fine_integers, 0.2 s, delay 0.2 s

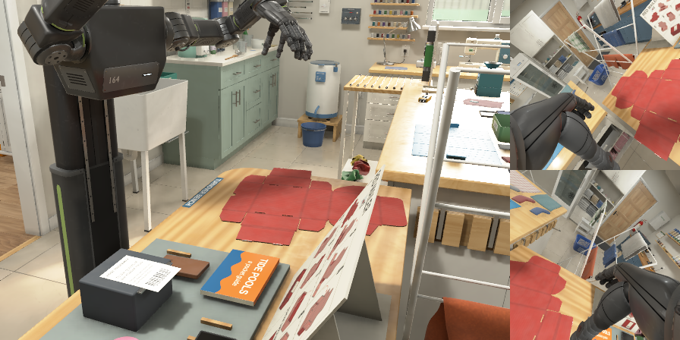R 544 91 415, 0 0 -100, 100 0 0, 81, tips 13 -10 103, 18 89 104, 3 90 105, -11 90 102, -24 88 86. L 387 416 368, 0 0 -100, -100 0 0, 81, tips 13 10 103, 17 -89 104, 3 -80 105, -11 -85 103, -24 -86 87. Base. Camera 1118 -887 535, -52 78 -34, 83 56 2
54352,9127,41548,-22212,-22205,38,8060,1252,-1035,10329,1775,8898,10427,330,8962,10528,-1055,8989,10218,-2367,8784,8576,38747,41616,36825,22181,-22202,2,8060,1264,1034,10330,1657,-8909,10416,329,-7993,10523,-1053,-8457,10289,-2358,-8643,8658,0,0,0

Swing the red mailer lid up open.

54356,9162,41533,-22216,-22195,21,8060,1252,-1034,10329,1776,8898,10428,330,8961,10529,-1056,8989,10218,-2367,8783,8577,38752,41649,36809,22188,-22199,1,6095,1264,1036,10329,1294,-8909,10411,532,-3684,6387,-864,-3326,5661,-1770,-3311,5193,5,-5,-1
